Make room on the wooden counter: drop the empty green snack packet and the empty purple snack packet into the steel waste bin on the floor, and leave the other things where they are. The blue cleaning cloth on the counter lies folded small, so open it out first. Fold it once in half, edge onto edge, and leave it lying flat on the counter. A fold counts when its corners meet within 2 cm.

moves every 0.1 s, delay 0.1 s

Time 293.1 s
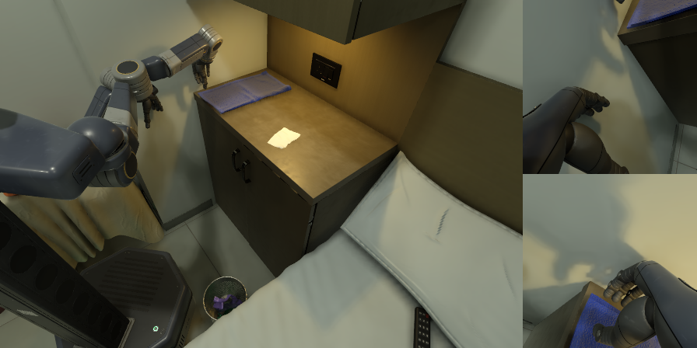C546 R438631516500600501446499584036t515520625i521571626m504572625r488572622l472574609e407589437 L393648480500600500487500401096t515512623i521394624m504394625r487393622l472396602e349653418

Rt500502500i500500499m500499500
R499501500i500501500
R496515507
R493531513
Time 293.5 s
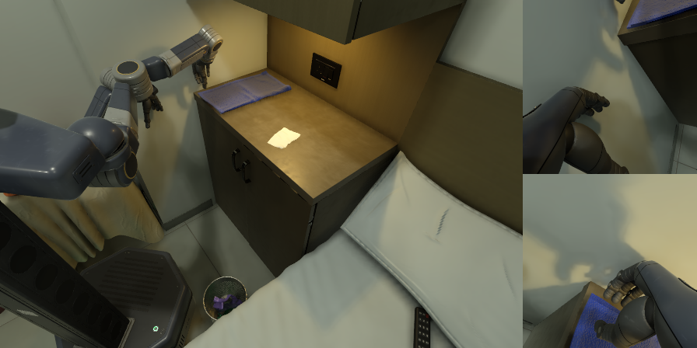C546 R438633517500600501447499585033t515523625i521571625m504571625r488572622l472574609e407590437 L393648480500600500487500401096t515512623i521394624m504394625r487393622l472396602e349653418

R494530510501500501500
R497519503
R497508500
Rm499503500
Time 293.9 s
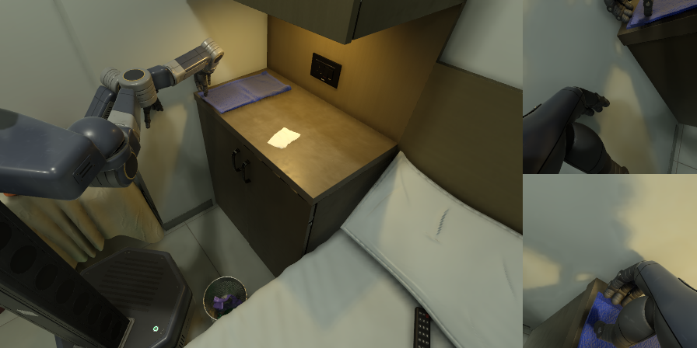C546 R437643520498600502447497585032t515523625i521571625m504569625r488572622l472574609e408595438 L394648480500600500486500401096t515512623i521394624m504394625r487393622l472396602e349653418

hold
hold
Rt500506500i500495500m500496501r500495500l500495500
hold
Ri500494500m500495500r500495500l500495500
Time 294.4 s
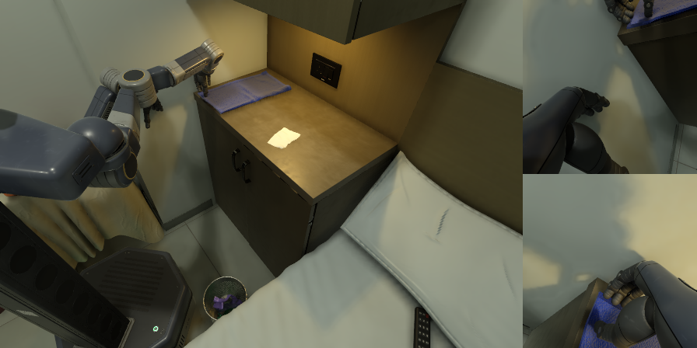C546 R437643520498600502447497585027t515525625i521568626m504567626r488569622l472571609e408595438 L393648480500600500487500401096t515512623i521394624m504394625r487393622l472396602e349653418

Rt500506500i500494500m500494500r500495500l500495500
R499500499t500506500i500494500m500494500r500495500l500495500
Ri500494500m500495500r500495500l500495500
Rt500507500i500494500m500494500r500495500l501494500
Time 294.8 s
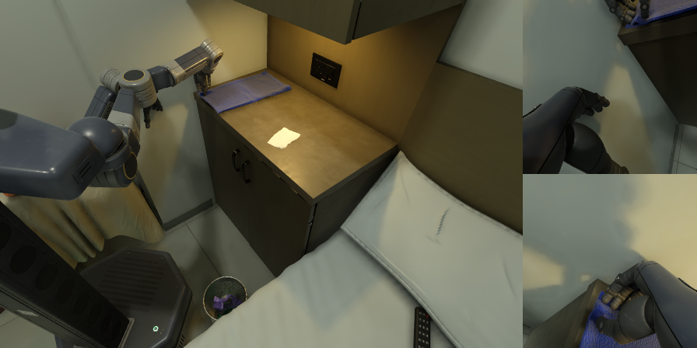C546 R437643520499600502447498585015t515530625i521561626m504560626r488563622l472565609e408596438 L393648480500600500487500401096t515512623i521394624m504394625r487393622l472396602e349653418

Rt500507500i500494500m500494500r500495500l501494500
Rt500507499i500494499m500494499r500495500l500495500
Rt500508499i500493499m500494499r500495500l500495500
Rt501504499m500494500r500495500l500495500
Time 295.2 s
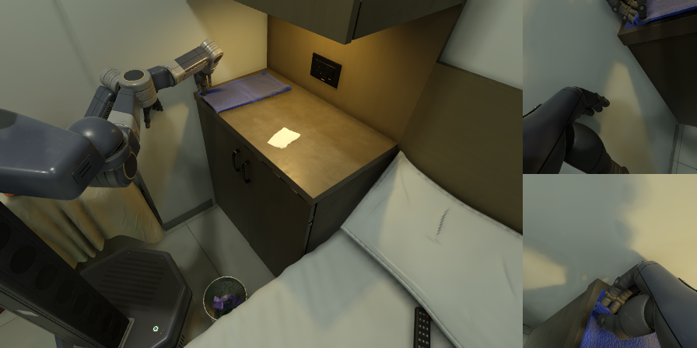C546 R437643520499600502447498585006t514534625i521556626m504554626r488557622l472558609e408596438 L393648480500600500486500401096t515512623i521394624m504394625r487393622l472396602e349653418

Ri500494500m500494500r500495500l500495500
Ri500493499m500493499r500495500l500495500
Rt501504499i500492498r500495500l500495500
Rt502518495i499490496m501494497r500495500l500495500
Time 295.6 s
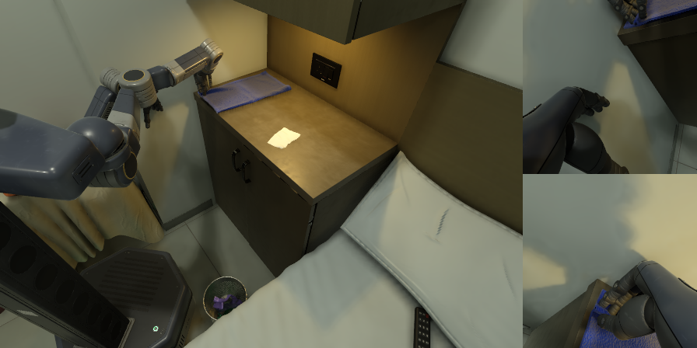C546 R437643520499600502447498585003t514533625i522552626m503550627r488551622l472552609e408596438 L393648480500600500486500401096t515512623i521394624m504394625r487393622l472396602e349653418

Rt504532487i498485493m501491495
Rt506543478i497479489m502488492
hold
Rt506540479i497479490
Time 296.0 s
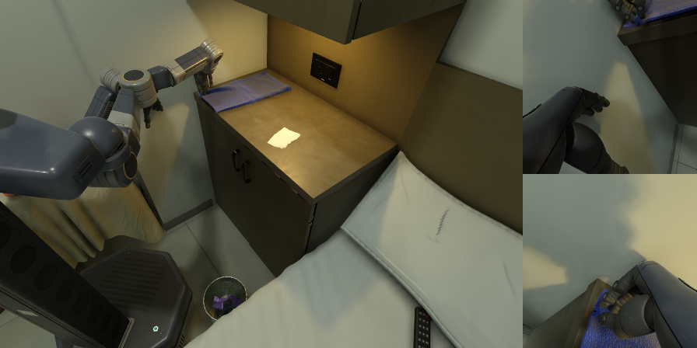C546 R437643520499600502447498585000t514537625i521551626m501550626r488547622l472548609e408596438 L394648480500600500486500401096t515512623i521394624m504394625r487393622l472396602e349653418

Rm504488493
hold
Ri498478489
hold
R500494498
R501483496
R503473494e503485498
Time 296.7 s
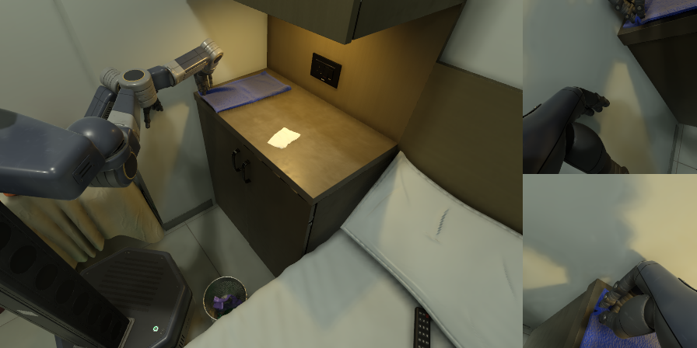C546 R437641520499600502447498585000t513537625i521552626m501550626r488547622l472548609e408594438 L393648480500600500487500401096t515512623i521394624m504394625r487393622l472396602e349653418

R503470493
R502475494
R500487496
hold
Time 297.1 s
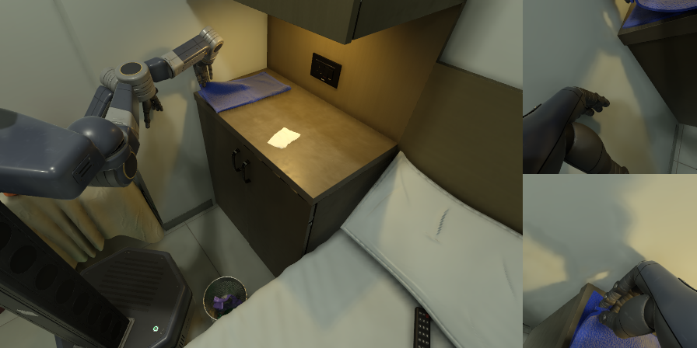C546 R438631518499600502447498585000t513537625i521552626m501550626r488547622l472548609e408589437 L393648480500600500487500401096t515512623i521394624m504394625r487393622l472396602e349653418

hold
hold
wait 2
R509484486503500501500
R519470473506500503500
